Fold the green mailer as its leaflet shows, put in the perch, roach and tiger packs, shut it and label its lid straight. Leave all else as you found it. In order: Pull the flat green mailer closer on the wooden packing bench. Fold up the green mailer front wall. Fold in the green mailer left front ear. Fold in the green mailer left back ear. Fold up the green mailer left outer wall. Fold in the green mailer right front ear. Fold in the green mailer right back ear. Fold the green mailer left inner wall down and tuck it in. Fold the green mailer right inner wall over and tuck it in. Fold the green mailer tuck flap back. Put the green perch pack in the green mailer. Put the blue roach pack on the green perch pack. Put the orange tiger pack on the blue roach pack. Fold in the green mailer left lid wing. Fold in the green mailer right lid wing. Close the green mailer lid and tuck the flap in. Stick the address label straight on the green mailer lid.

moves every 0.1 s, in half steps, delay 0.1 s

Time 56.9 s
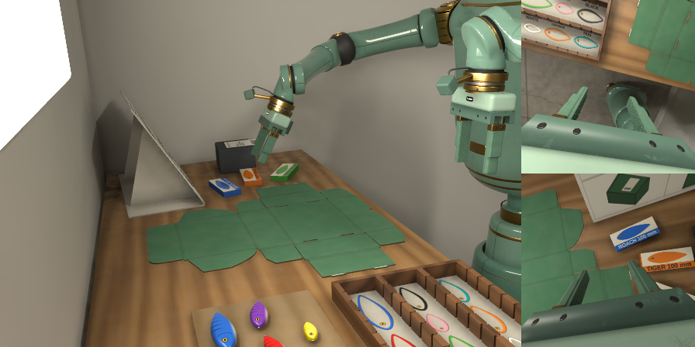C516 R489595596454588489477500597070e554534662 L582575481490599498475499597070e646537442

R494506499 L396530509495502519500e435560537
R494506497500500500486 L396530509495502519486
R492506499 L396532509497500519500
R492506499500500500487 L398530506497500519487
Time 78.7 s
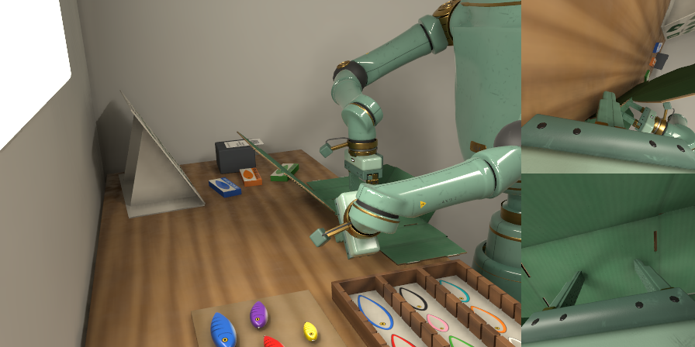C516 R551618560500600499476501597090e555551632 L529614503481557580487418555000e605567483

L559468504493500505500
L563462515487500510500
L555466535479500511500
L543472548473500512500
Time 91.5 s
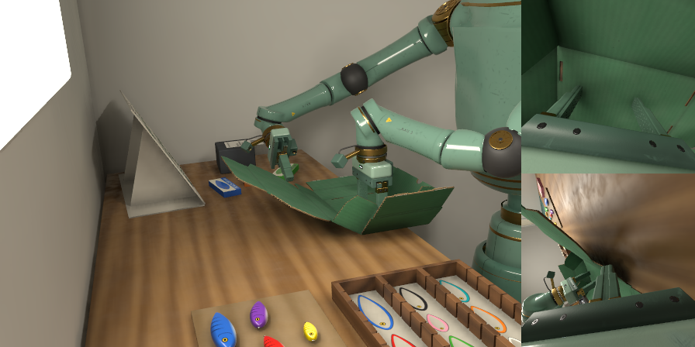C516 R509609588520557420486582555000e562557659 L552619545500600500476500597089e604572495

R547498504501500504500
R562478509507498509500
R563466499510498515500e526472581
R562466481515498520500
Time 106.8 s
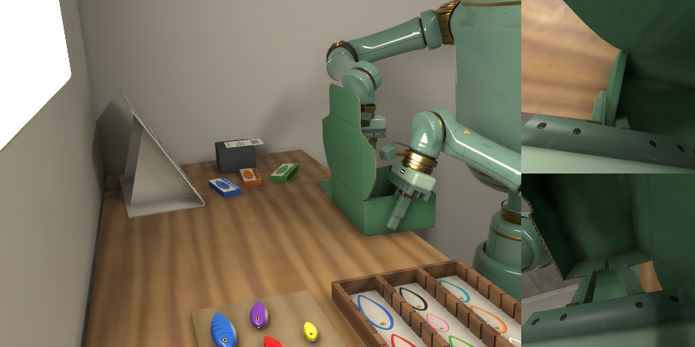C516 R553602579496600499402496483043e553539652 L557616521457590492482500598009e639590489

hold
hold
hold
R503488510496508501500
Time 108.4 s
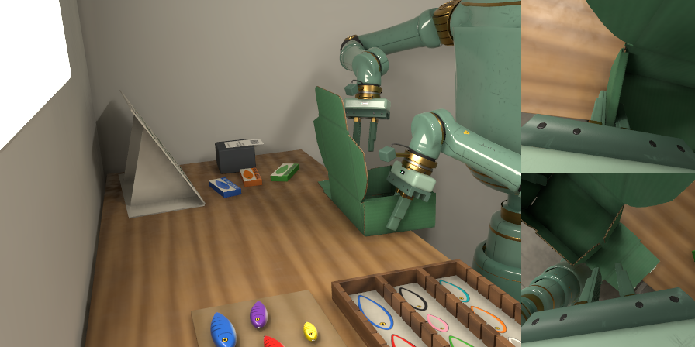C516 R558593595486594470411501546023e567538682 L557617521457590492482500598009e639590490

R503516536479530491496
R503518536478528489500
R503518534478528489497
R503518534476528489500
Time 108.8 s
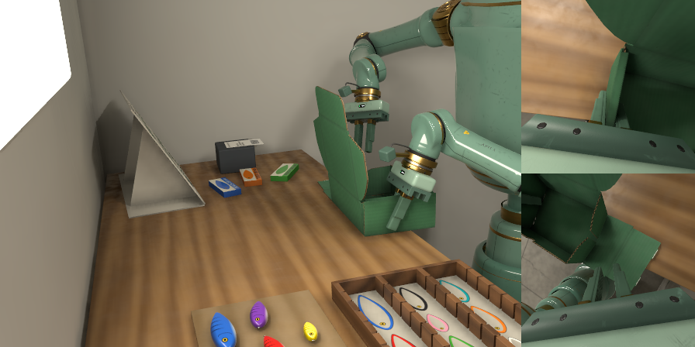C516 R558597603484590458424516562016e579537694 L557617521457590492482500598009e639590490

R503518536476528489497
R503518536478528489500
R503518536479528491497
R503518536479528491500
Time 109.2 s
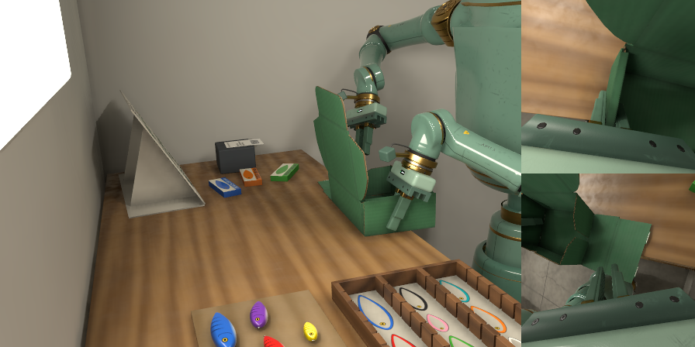C516 R559600610481583448440533573010e590533703 L557617521457590492482500598009e639590490

R503518536478528489500
R503518534478528489500
R501520534478528489497
R501526534478528489500
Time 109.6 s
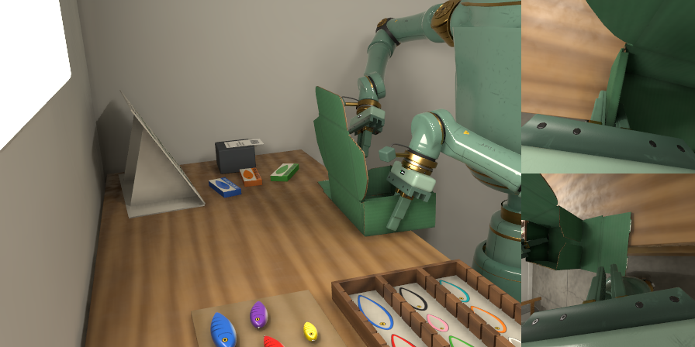C516 R560604618475576439459549577004e599527708 L557617521457590492482500598009e639590490

R500532530478528489495
R501538520482520490500
R499540508487512494500
R498542502491510495500
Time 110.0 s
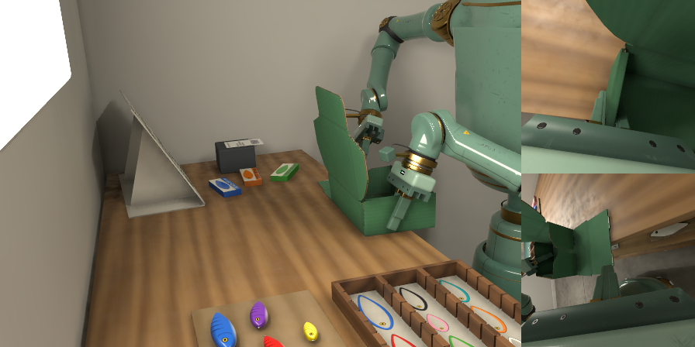C516 R560612623470569434476562575000e602526709 L557617521458590492482500598009e639590490

R498540502491510495500
R499546494489510493500
R502556469489510493500
R502544457491508495500
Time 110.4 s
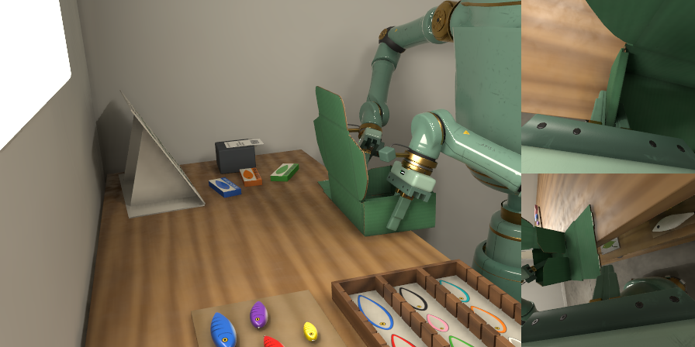C516 R560621623469565431484569571000e601534708 L557617521458590492482500598009e639590490

R500494468e491514493
R502452486500502498500
R501434490
R504436483500500500510
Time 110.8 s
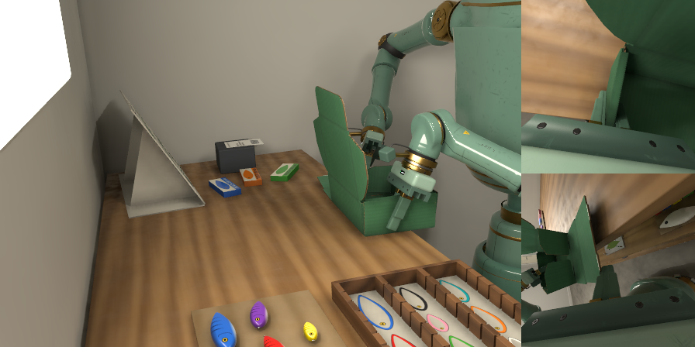C516 R560618617468563430488571569000e601539706 L557617521458590492482500598009e639591490

R503436479500500500508
R500438474500500500513 L500510498
R491440467
R482450460500500500540
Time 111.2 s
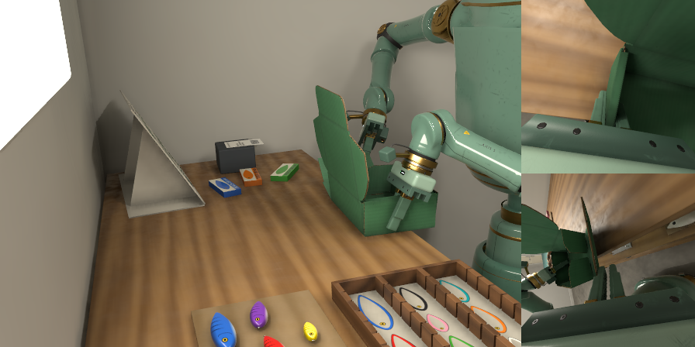C516 R560607613467563430488571570007e600531708 L557617520457590492482500598009e639590490

R475462451500500500530
R474476455
R484488474
hold
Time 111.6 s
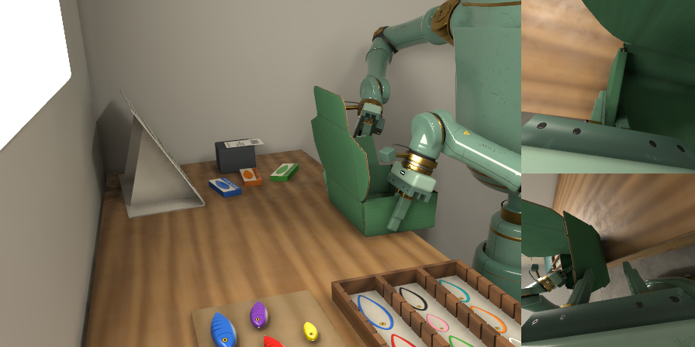C516 R556598604468564430488571570052e596533706 L557617520458590492481500598010e639591490

hold
hold
R481496478500500500529
R462496457500500500540
R456498446500500500540
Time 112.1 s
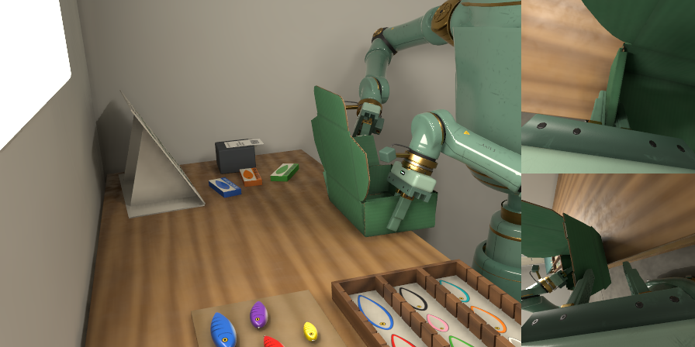C516 R554597603468563430488571570054e594535704 L557617520458590492481500598010e639591490

R462502445500500500515
R474506441
R487508435500500500495
R499510436
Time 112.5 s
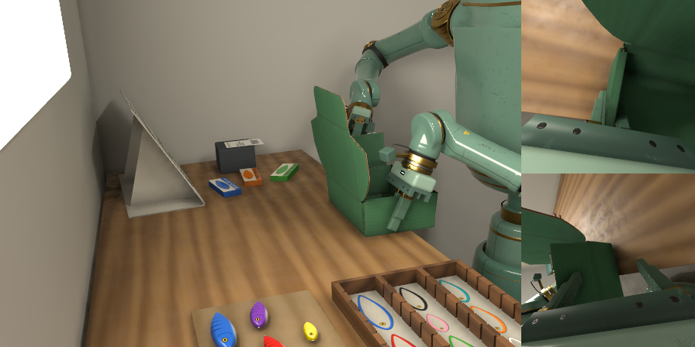C516 R547598591468563430487571570099e585545696 L557617520458590492481500598010e639591490

R505514435504502501469e466546448
R507512436510502503500
R508516442516500502495
R508512456525500503500
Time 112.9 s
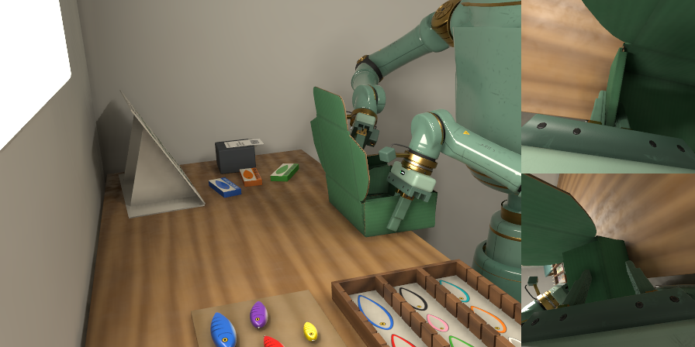C516 R547600578467565432487568572063e578554686 L557617520458590491481501598010e639591490

R503512479531500506496
R501510494535500507500
R501510496535500505500
R500510498531500504500
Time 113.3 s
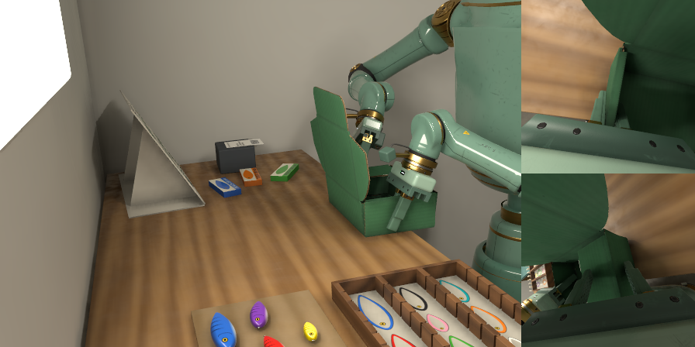C516 R548602572464577446485552584057e570558674 L557617520458590491481501598010e639591490

R500510500527500504496
R500510500525500505500
R500510500525500503497
R500512500525500503500
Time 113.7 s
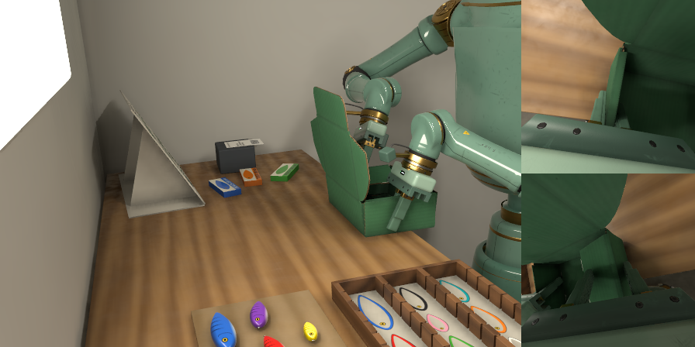C516 R548603572461584463484533593053e565559665 L557617520458590491481501598010e639591490

R500512500525500505497
R498514502525500505500e482494458
R498514502527500502494
R499520504529500504500
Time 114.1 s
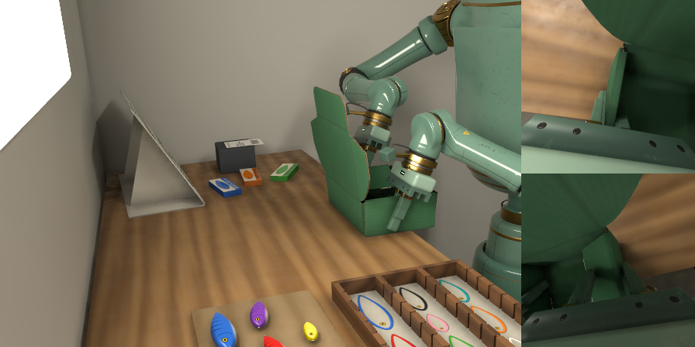C516 R548605572459588478483516597049e562558656 L557617520458590491481501598010e639591490

R500526502529500504493
R499528506
R499528506502498500500
R499532508506500499500
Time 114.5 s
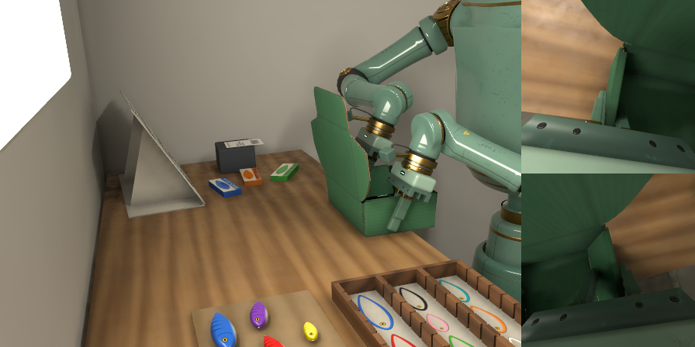C516 R548609573456590494483498598038e559558648 L557617520458590491481501598010e639591490

R497532510519502503496
R498518512527500504500
R498506514527500504486
R498502512
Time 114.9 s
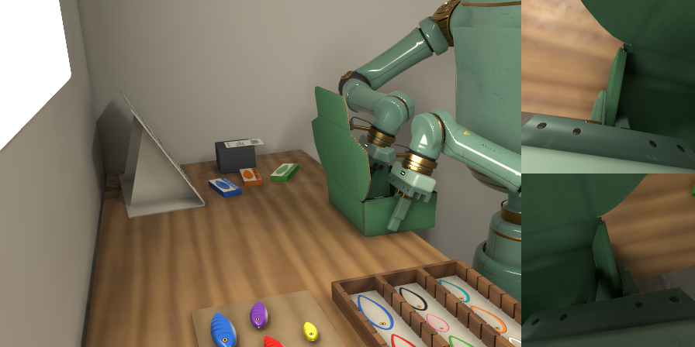C516 R547613575454589503482487598035e560560645 L557617520458590491481501598010e639591490

R497504510510502501490
R497504505508504499490
R498502502508504499490
R500504498506502499490
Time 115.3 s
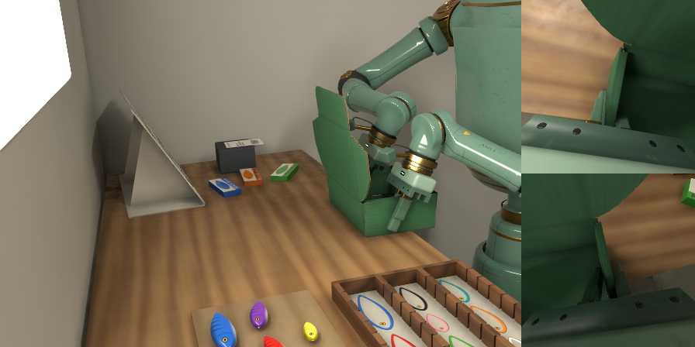C516 R547613577453588508482482597020e559559644 L557617520458590491481501598010e639591489

R500504498504502499490
R500504500506504499491
R498504500506504499500
R498506498498502498500
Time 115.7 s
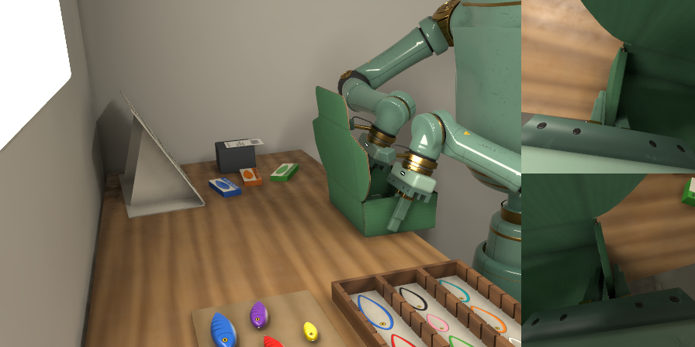C516 R547613577454588507482483597018e559559644 L557617520458590491481501598010e639590489

R498508498490502497500
R500508498483504496500
R500506498483504496500
hold
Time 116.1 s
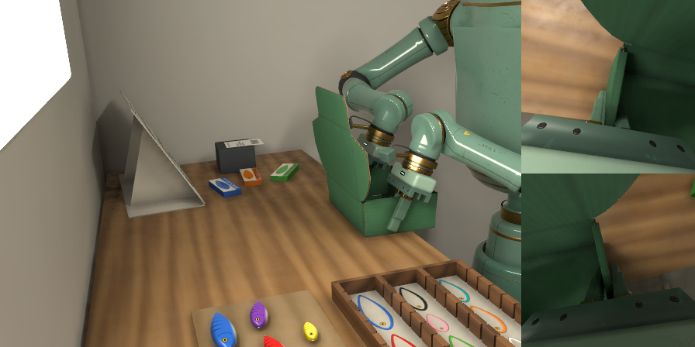C516 R547613577456590498481493598013e561560649 L557617520458590491481501598010e639590489

R498506500500502500497
hold
hold
hold
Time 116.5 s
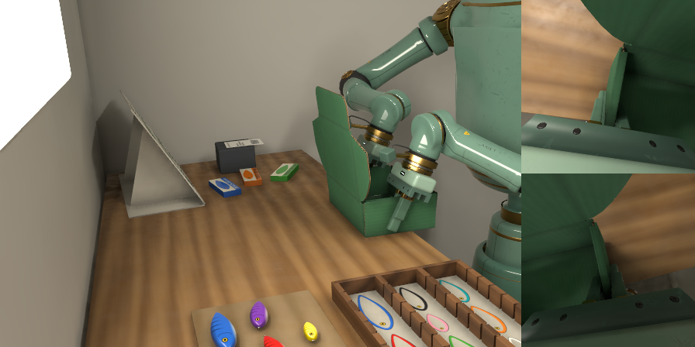C516 R547613576456590494482498598011e561560651 L557617520458590491481501598010e639591490

hold
R498512502500502500500
R498518502498502500500
R498524502498502498500
R500526502
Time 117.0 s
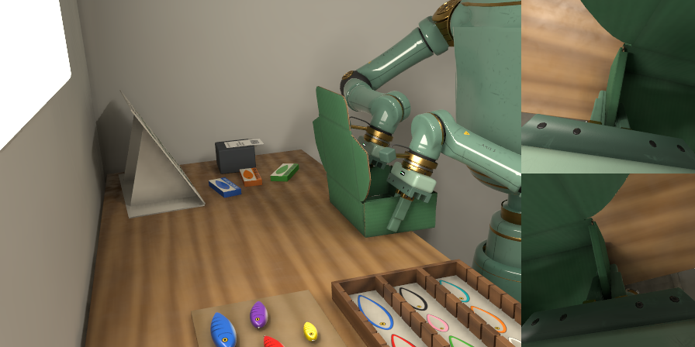C516 R547615576456590492481500598010e562561652 L557617520458590491481501598010e639590490

hold
hold
R500512502500502500500
hold
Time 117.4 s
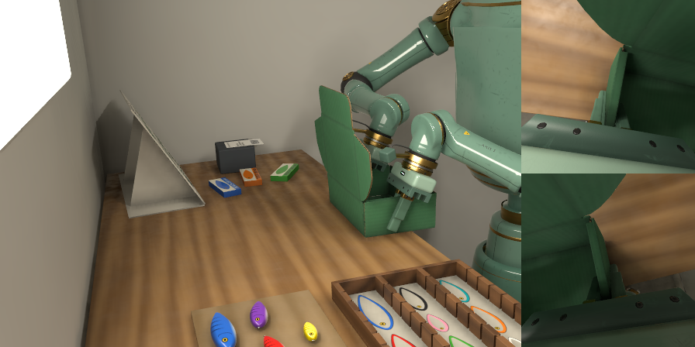C516 R547616576457590491481501598010e562561653 L557617520458590491481501598010e639590490

hold
hold
R490504501 L492502503
R478498499 L480498501
R449496499500500502500 L456496502502500502500
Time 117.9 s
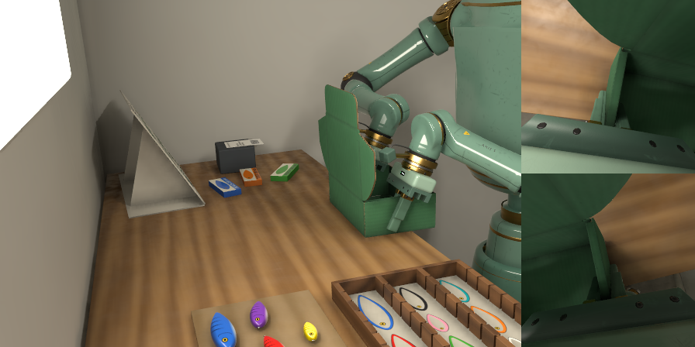C516 R547616576457590491481501598010e562561653 L557617520458590491481501598010e639591490

R428494502 L436496503500498502500
R420496503500498500500 L428498506500498502500
R422500503 L430500506500498502500
R444506502e491486495 L448504503
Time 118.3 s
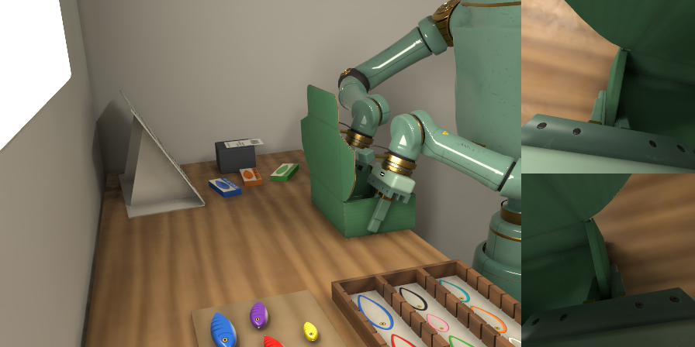C516 R534616576457590491480501598010e561558653 L545617520458590491480500598010e629589493

R468508502500500502500 L470508502500500502525
R486506502
hold
L498508500
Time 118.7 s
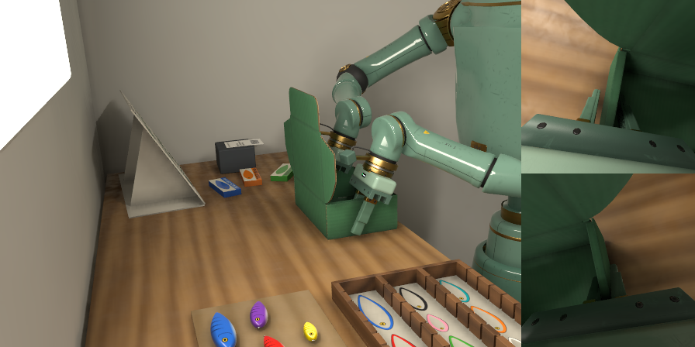C516 R526616576458590490478501598010e560556653 L538617521458590491479500598035e623586495

L500500500
L508464501
L517422504e493498505
L521398505501508504500
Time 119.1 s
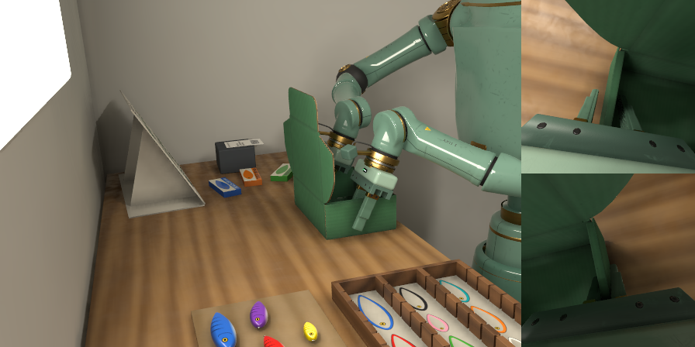C516 R526616576458590490478501598010e559556653 L539612521458590491479500598035e623587495

L521398503503516504500
L518410499505526503500
L514426496505532505500
L509438495505536505500
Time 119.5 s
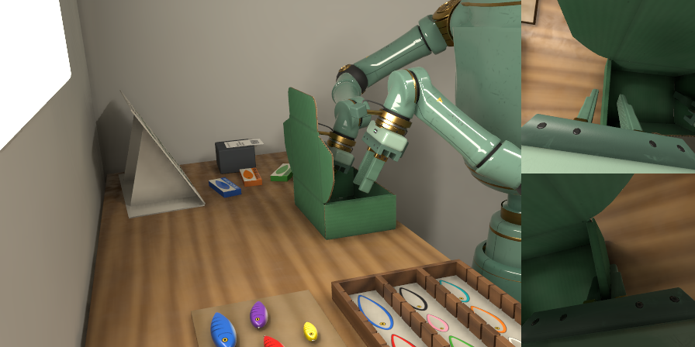C516 R526616576458590490479501598010e559556653 L543592521454589499493497600035e621585495

L510446497505536505500
L507448495505536507500
L507450495507536507500
L507450495507536505500
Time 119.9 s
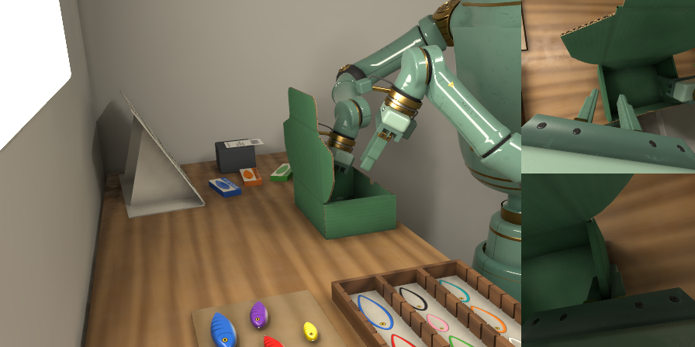C516 R526616576458590490479501598010e559556653 L545581520451586515519494598035e620582489

L510450497505536505503e490478471
L508452497505536505500e488478475
L507452495507536505500e488476473
L505452495507536505500e486474474
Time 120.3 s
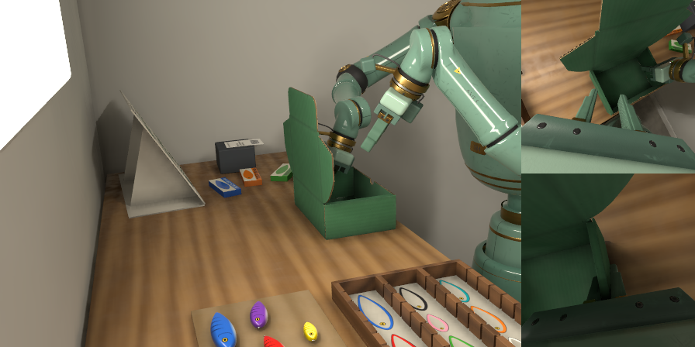C516 R526616576458590490479501598010e559556653 L546571519453584529542492590038e618577482

L503452494507536507500e485472478
L495454495507536505500e479470483
L487454494505536505500e472466488
L475454491505534507500
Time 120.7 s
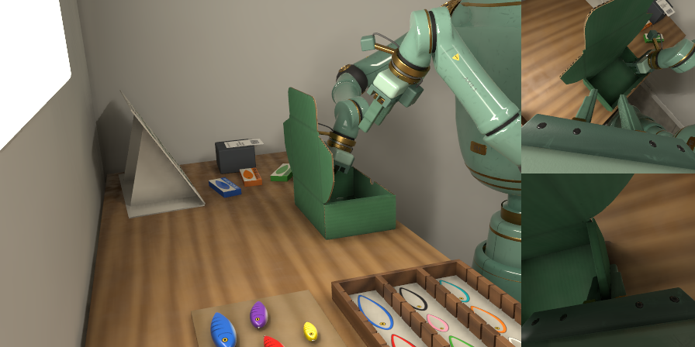C516 R526616576458590490479501598010e559556653 L546560518461579547567490573038e614571477

L462454491507534507500
L452456489507536505500
L442458488505536505500e450440503
L438460489505534507500e449434509
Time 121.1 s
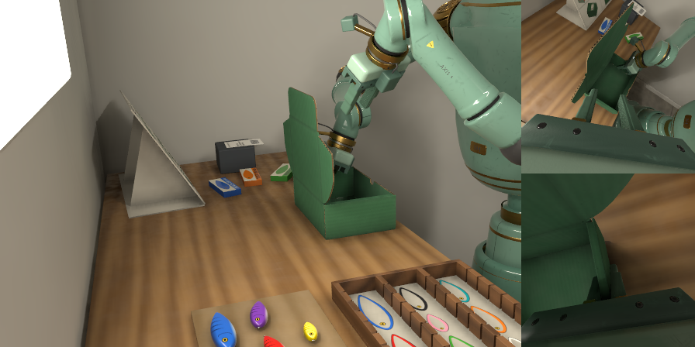C516 R526616576458590490479501598010e559556653 L538550516472575560585490552038e605562477

L436460487505534507503e449426513
L436458487505534507500e450414515
L440462488505530507500e452410521
L463476493503518506500
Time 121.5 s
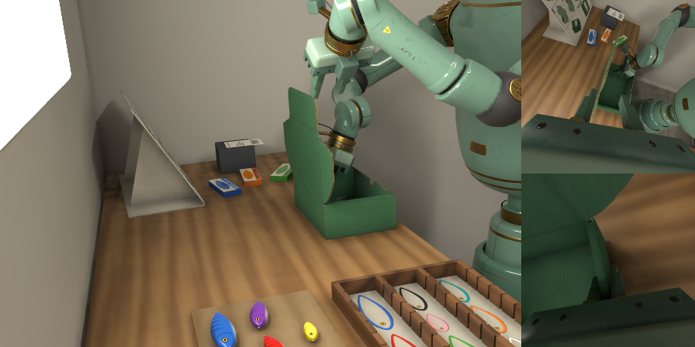C516 R526616576457590490479501598010e559556653 L525542513485571569596493528041e594545479

hold
hold
hold
hold
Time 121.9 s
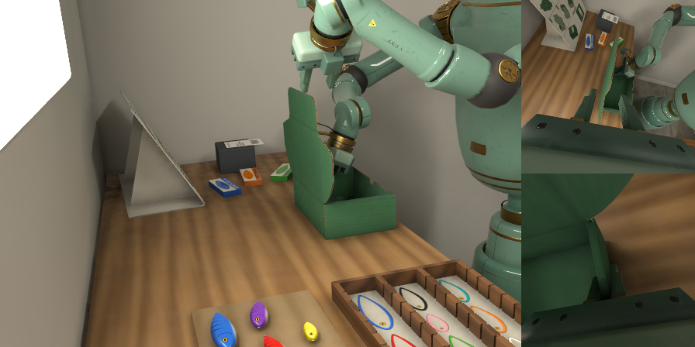C516 R526616576457590490479501598010e559556653 L522540513488570570597494523041e590537482

hold
L497522523500500502500
L495544547
L492554558499502504500
L494552557
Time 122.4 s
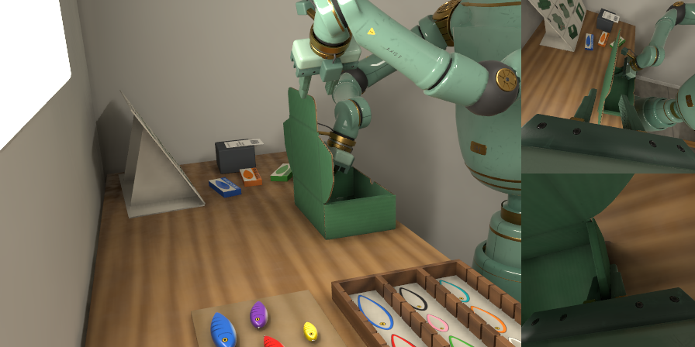C516 R526616576457590490479501598010e559556653 L521543516487570570597495523041e590542484

L494552557499502504500
L493550553499500506487
L493530533497500519500
L493508511492500531475e515546524
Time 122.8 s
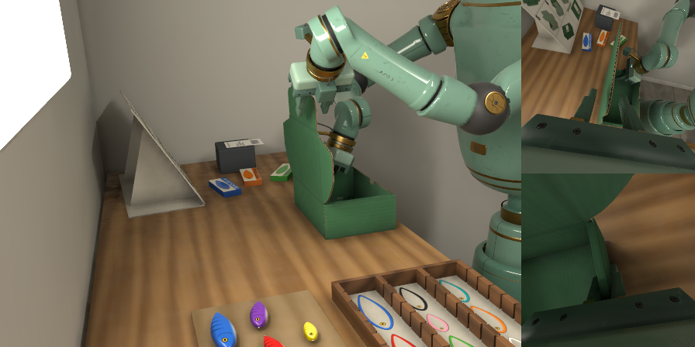C516 R526616576457590490479501598010e559556653 L520554528486571569598498522041e591552492

L496498501491500538500
L496498499491500538500
L500498500491500538500
L505498503491500538500
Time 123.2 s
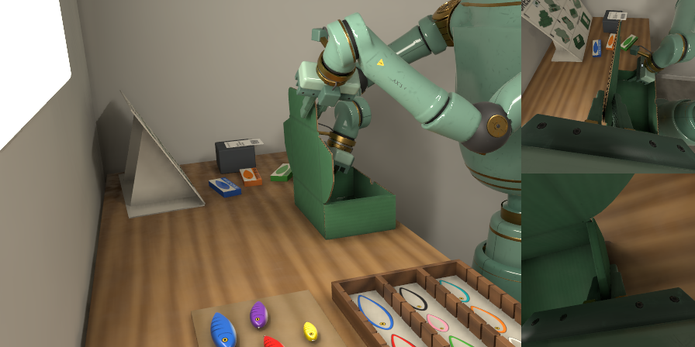C516 R526616576458590490479501598010e559556653 L518556530467569565595525521016e594561496

L508500503493500537500
L508500503493500537500e530548530
L508500503491500538500e531546536
L508502503491500540500
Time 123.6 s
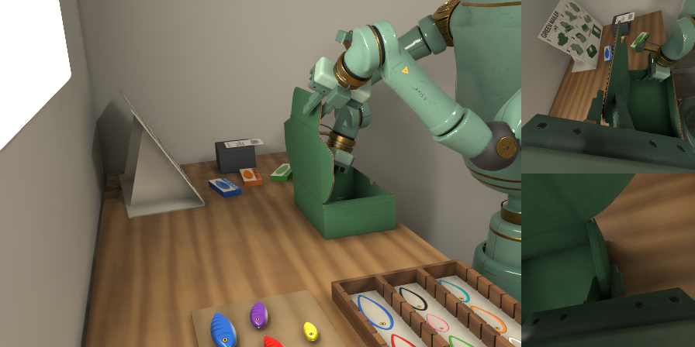C516 R526616576458590490479501598010e559556653 L520556531449561561584551519018e601571500

L506502503491500540500
L506502503491500538500
L506504503491500540500
L506504503491500540500e544538540
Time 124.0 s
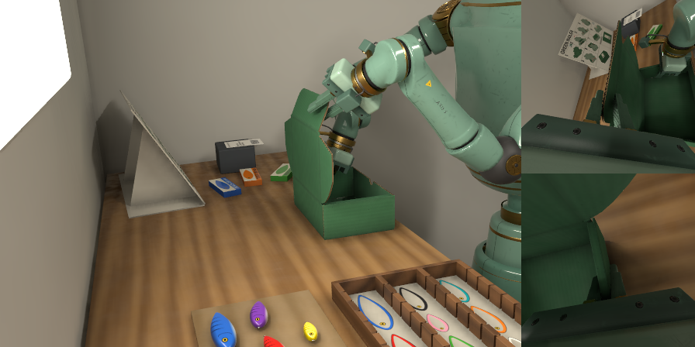C516 R525616576458590490479501598010e559556653 L522556531436550558569570516019e608580507

L506504503491500540500
L506504503493502539500
L506504503493502539500
L505504503493500539500e546524538
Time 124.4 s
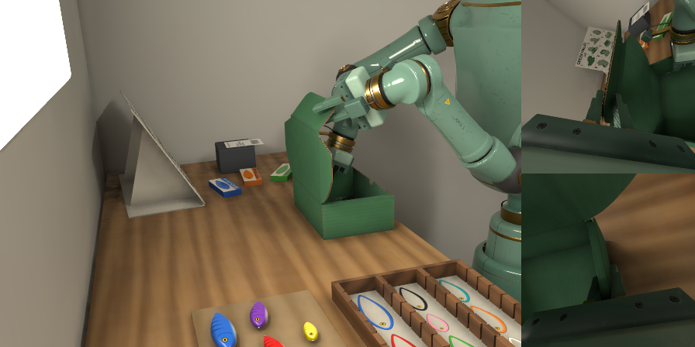C516 R525616576458590490479501598010e559556653 L524557531423532555544589509019e618588514

L505506503492500542500
L505506503491500540500
L505506503491500540500
L504504501493500537500e532512524
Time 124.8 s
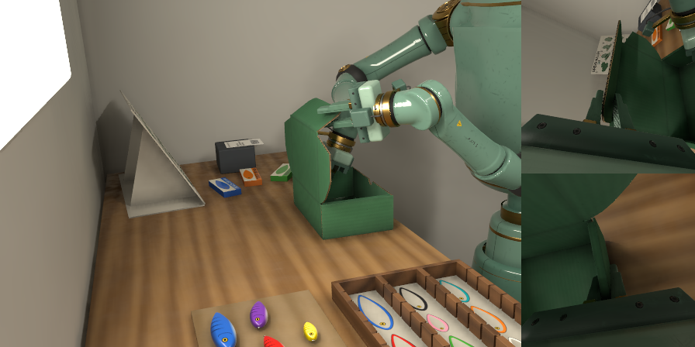C516 R525616576458590490480501598010e559556653 L525559532417513554517598504019e627592520

L502502502495500525500
L500500500
hold
hold
